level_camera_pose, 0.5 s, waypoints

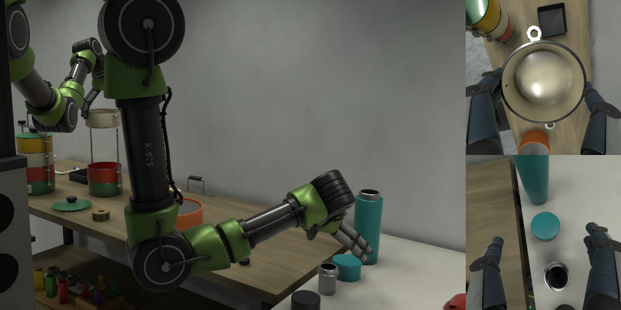R 247 429 1048, 47 74 48, 72 0 -70, 126, tips 0 -75 146, 12 74 147, -12 74 147. L -461 220 1723, -16 97 20, 78 0 62, 120, tips 0 70 146, 12 -66 147, -12 -66 147. Base. Camera 1322, 0 21 98, 100 -2 0
R562607512547574548572500430126t500500500i500500500m500500500 L385555681484597520578500562120t500500500i500500500m500500500 B500500500

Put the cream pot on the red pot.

L384577681484597520578500563105t500487503i500513503m500515503
